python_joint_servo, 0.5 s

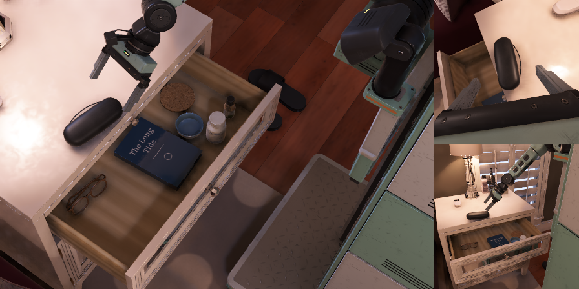R joints -2 62 41 99 -20 3 139, 698 276 877, 14 65 -74, 98 -21 0, 110. Torso joints 695. Camera 57 910 2216, 23 -43 -87, -82 -56 6
arm.servo_j([-0.041, 1.076, 0.722, 1.733, -0.342, 0.052, 2.424])
arm.gripper.move(0.110)
torso.move(0.695)

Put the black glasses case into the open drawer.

arm.servo_j([-0.167, 1.226, 0.670, 1.543, -0.325, 0.054, 2.400])
